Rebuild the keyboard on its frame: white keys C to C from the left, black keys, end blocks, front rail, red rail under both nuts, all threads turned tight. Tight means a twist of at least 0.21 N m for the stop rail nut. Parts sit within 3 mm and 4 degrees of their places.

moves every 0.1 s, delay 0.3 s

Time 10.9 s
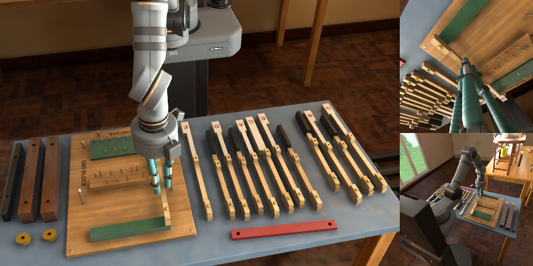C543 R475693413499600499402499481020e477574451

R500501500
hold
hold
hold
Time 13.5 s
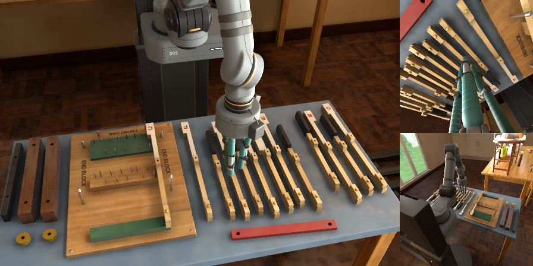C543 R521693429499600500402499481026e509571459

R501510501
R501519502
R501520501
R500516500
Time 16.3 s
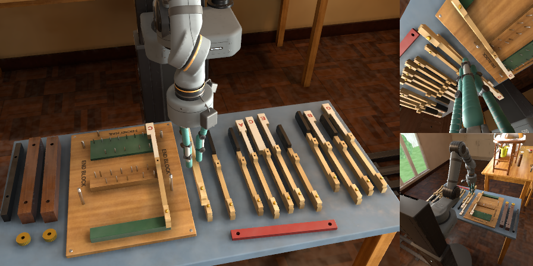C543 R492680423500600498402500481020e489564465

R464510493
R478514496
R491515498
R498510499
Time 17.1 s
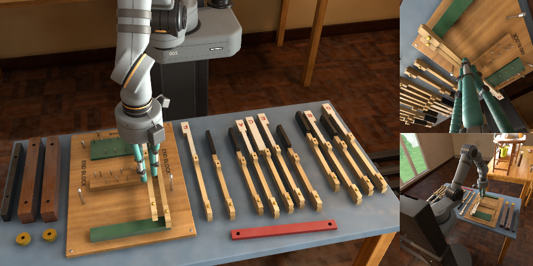C543 R467687418500600497402499481020e471569458

R501501501
R500503501
R500505501
R500506500
R500506500
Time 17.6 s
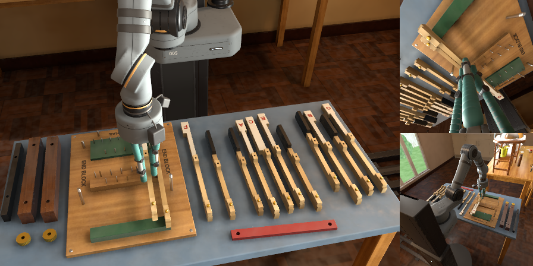C543 R467687418500600497402499481020e471569458

R500505501
R500505501
R500505500
R500506500
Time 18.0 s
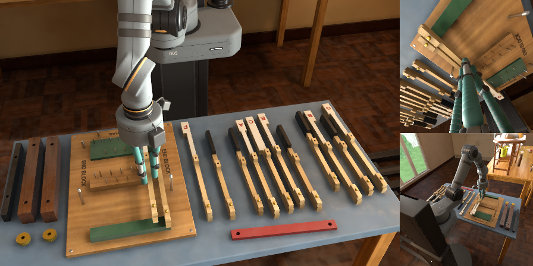C543 R467690418500600497402499481020e471570456

R500506500499500500500
R500505500499500500510
R500504500500500500506
hold
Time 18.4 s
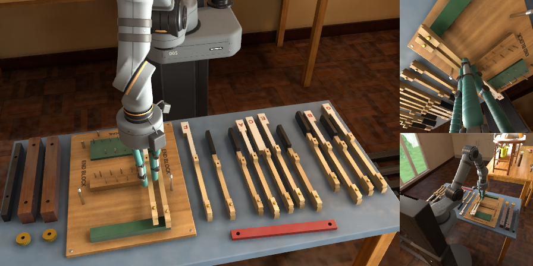C543 R467692419500600497402499481020e471571455

hold
hold
hold
R501486500
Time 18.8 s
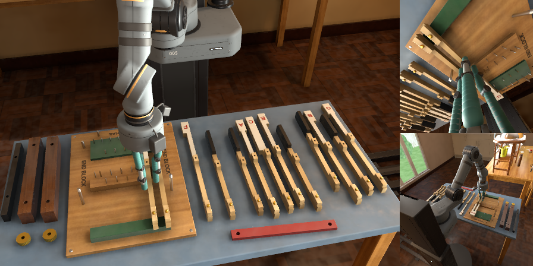C543 R467694419500600497402499480026e471572454

R505475501
R522477505
R540486509
R550494510
R553498511501500500500
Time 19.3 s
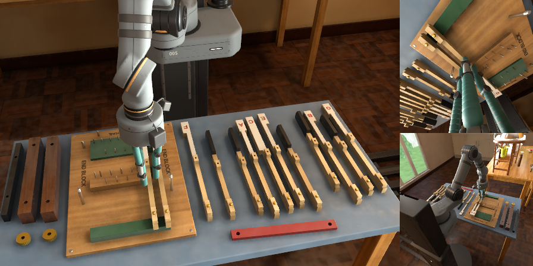C543 R468690418500600497402499481026e472569457

R553499513
R554500513501500500500
R554500512
R554500511
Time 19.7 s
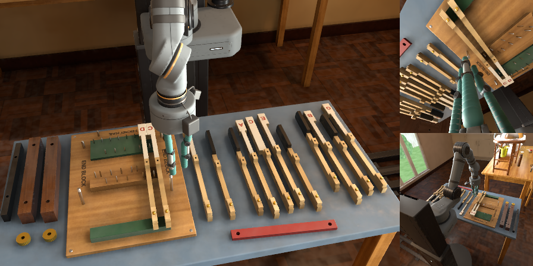C543 R485684422500600497402499480026e485565462

R553500511
R553500512501500499500
R553500512
R554501512
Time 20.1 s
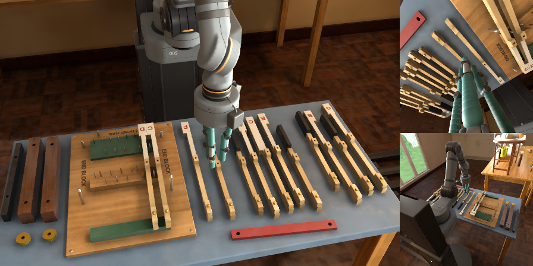C543 R512684428499600498402499481026e501565465

R554501512
R552503512
R543511509
R532520507501500500500
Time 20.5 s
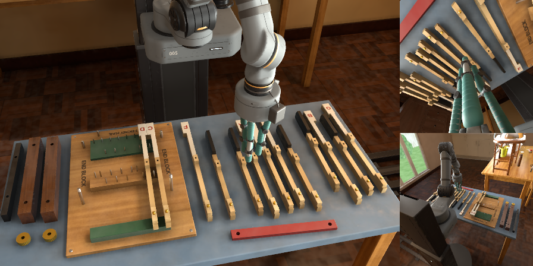C543 R535684434500600499402500481026e516566468

R518522504
R507519501
R501510500
hold
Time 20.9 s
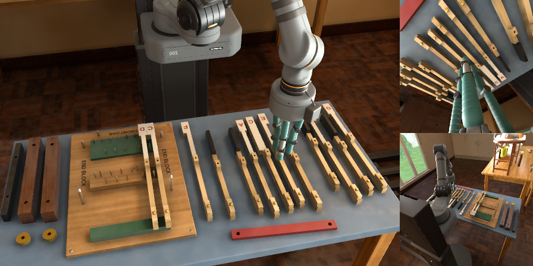C543 R555689438499600499402499481026e530572468

hold
hold
R499510499
R499519499
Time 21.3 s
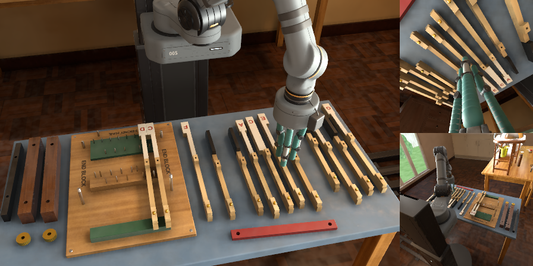C543 R557694439500600500402500481026e533575466

R500521499
R500516499499500499500
R500509500
hold
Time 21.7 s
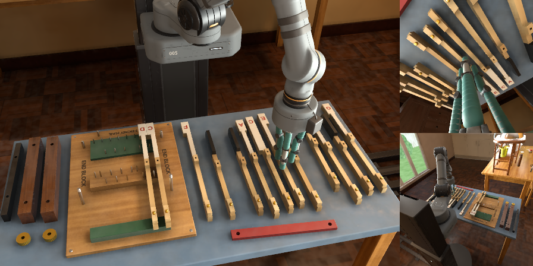C543 R556697439500600500402500481026e534577465

hold
R500499500500500500486
hold
hold
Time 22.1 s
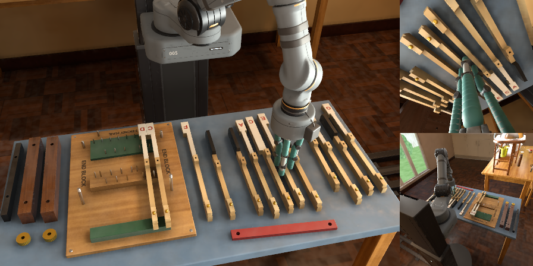C543 R556703438501600499402500481026e536580463

hold
hold
hold
hold
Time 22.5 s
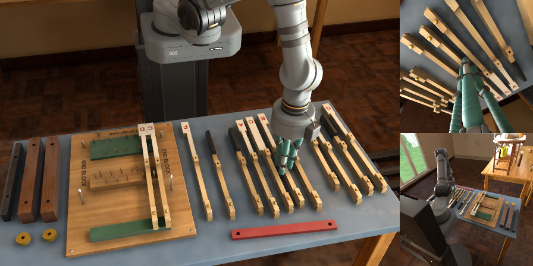C543 R556703438501600499402500481021e536579463

hold
R500488500
R500475500
R497462500
R492456499
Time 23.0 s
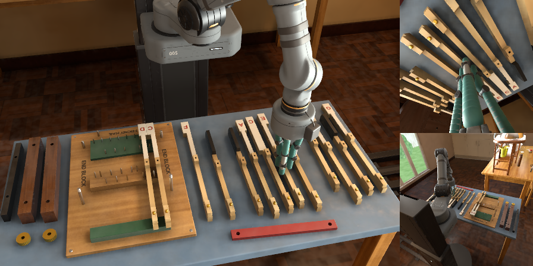C543 R556703438501600499402500481020e536579463

R479462495
R464474492
R455487490
R450496489
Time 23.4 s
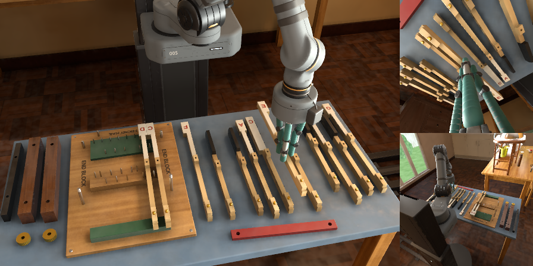C543 R555688438501600498402501481020e529570469

R449500488
R450500489
R449500489499500501500
R449500489
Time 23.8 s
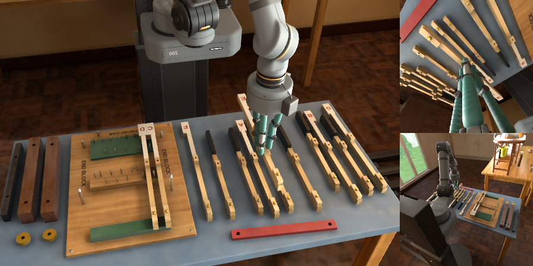C543 R537680434501600498402501481020e515565470

R449500489
R450500489
R450500489
R450500489
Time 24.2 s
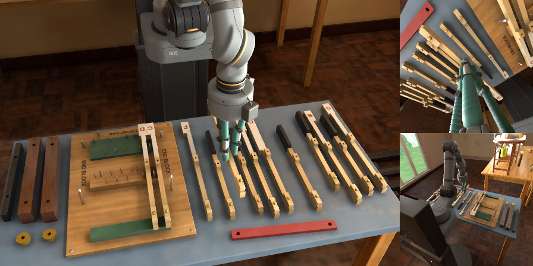C543 R514681429501600497402500481020e501563468

R450500489499500500500
R450500489
R450500489
R451501489
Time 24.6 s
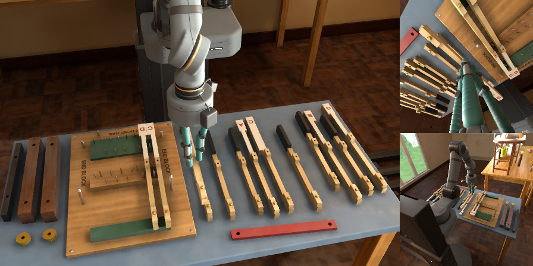C543 R492681424500600498402500481020e487564465

R458505491
R466510492
R480514495
R492515498
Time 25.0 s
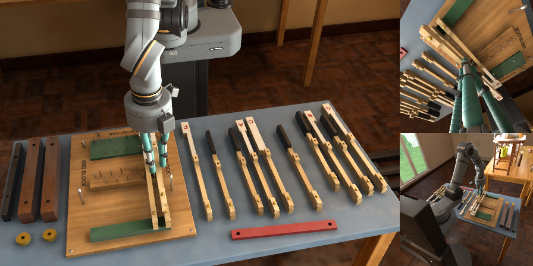C543 R470681419501600497402500480020e473565462

R499510500
hold
hold
R500499500
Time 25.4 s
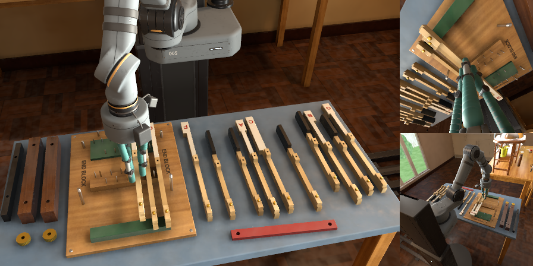C543 R460686417500600497402500480020e466569458

hold
R499501500
R499502500499500500500
R500504500
R500505500
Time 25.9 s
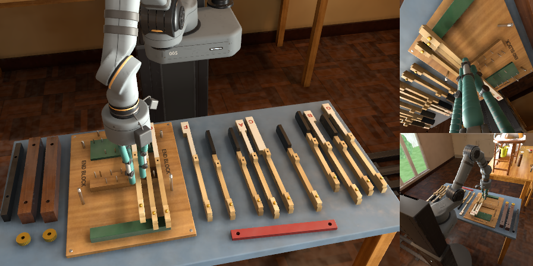C543 R460687417500600497402499480020e466569457

R500505500
R500505500
R500505500
R500506500
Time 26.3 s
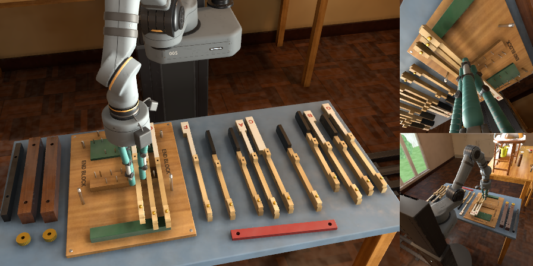C543 R460689417500600496402499480020e466570457

R500506500
R500505500
R500505500
R500505500500500500510
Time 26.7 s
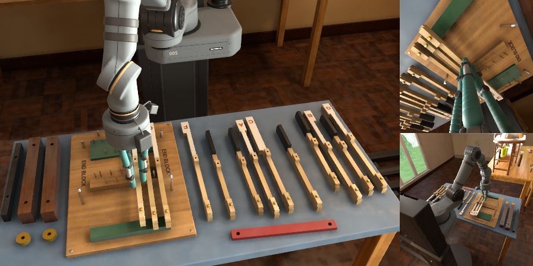C543 R460691417500600496402499481020e466571455

R500503500500500500506
hold
hold
hold
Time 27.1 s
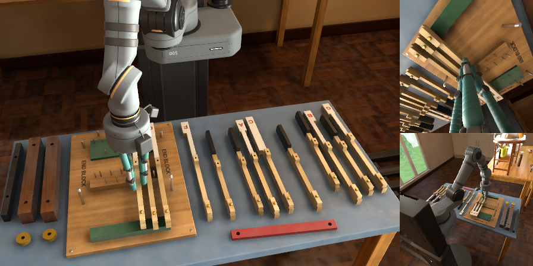C543 R460694417500600496402499481022e466573454

hold
R500487500
R504476502
R520477507501500500500
R538485512
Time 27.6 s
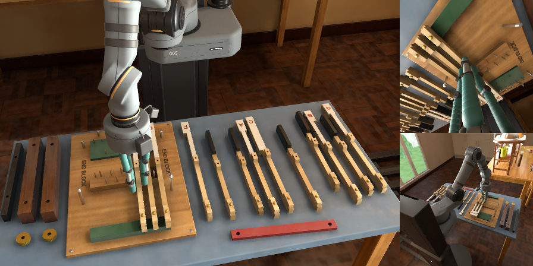C543 R460694417500600496402499481026e466573454

R548493513
R550498515502501500500
R550501516
R548504516502500500500
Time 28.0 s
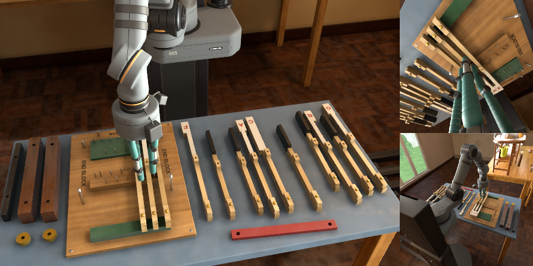C543 R469685419500600496402500481026e472567460

R540511513
R530519509
R516522505
R506519502
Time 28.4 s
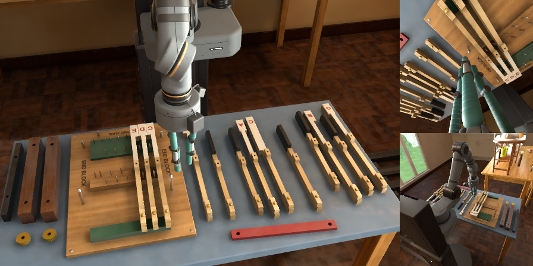C543 R488685426500600498402500481026e487565463

R501510501
hold
hold
hold
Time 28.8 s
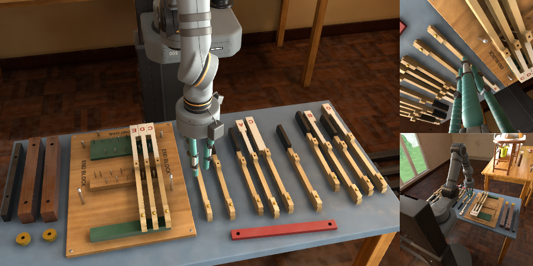C543 R499694429500600499402500481026e494569458

R499510499500501500500
R499519499
R500520499
R500516500
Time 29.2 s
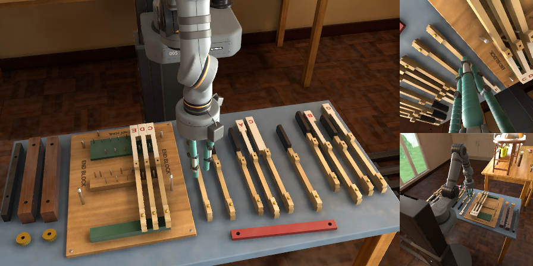C543 R499694429500600499402500481026e493569457

R500509501
hold
hold
R500499500500500500486
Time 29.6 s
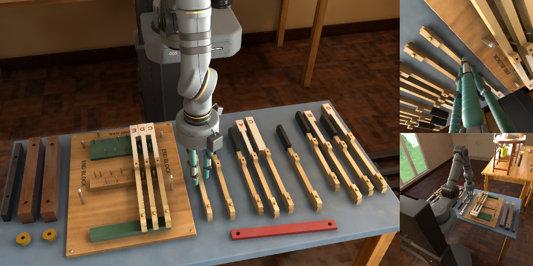C543 R499702429500600499402500482026e494574451

hold
R500500499
hold
hold
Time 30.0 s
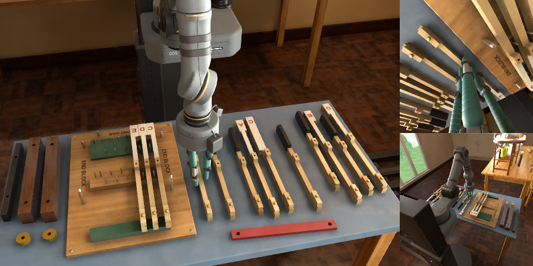C543 R499703429500600499402500482022e494575451

hold
hold
hold
R500488500
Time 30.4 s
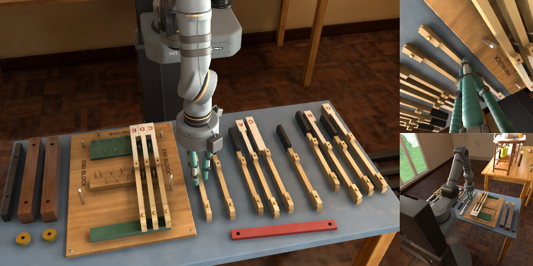C543 R499703429500600499402500482020e494575451

R499473500
R497460500
R492455498
R478463493
R462475489
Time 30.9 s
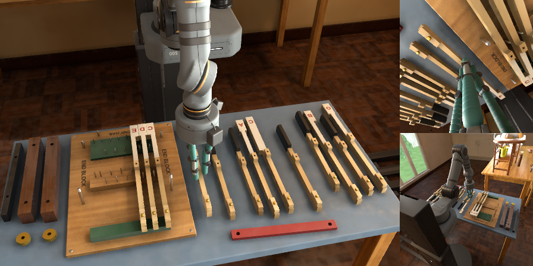C543 R498695429500600498402500482020e494571455

R452488486500500500500
R449497484
R449501485499499500500
R451501485
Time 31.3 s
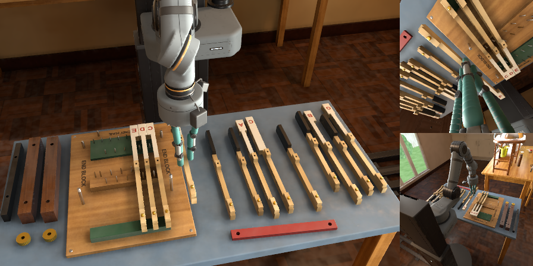C543 R487681425500600498402500482020e486563465

R456504487
R465510490
R479515494499500501500
R491515497
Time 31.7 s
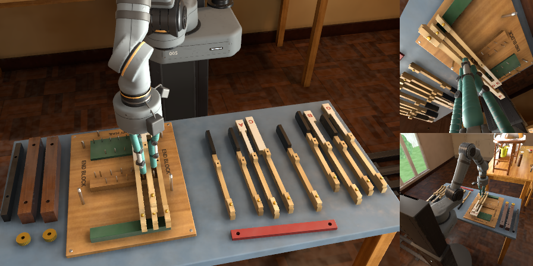C543 R465681419500600498402500481020e471566462

R498509499
R500503500
hold
hold
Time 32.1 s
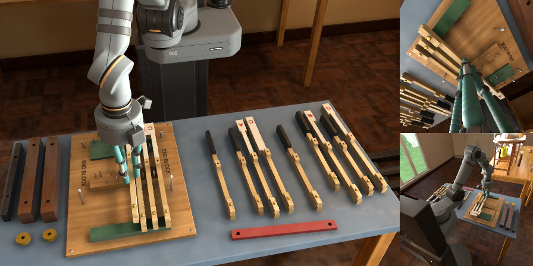C543 R457687416500600498402499481020e464570457

hold
R500502501
R500504501499500500500
R500505500
R500505500
R500505500
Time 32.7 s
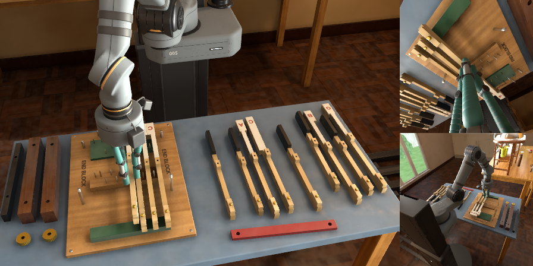C543 R457687416500600497402499481020e464570457

R500506500
R500506500
R500505500
R500505500
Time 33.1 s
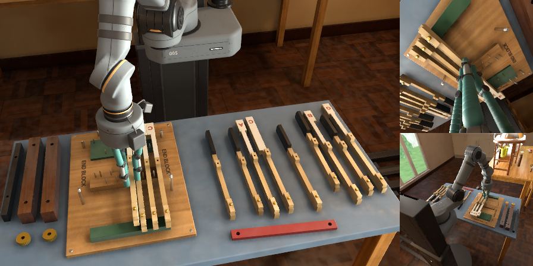C543 R457690416500600496402499481020e464571456

R500506501
R500506501500500500510
R500503500500500500506
hold
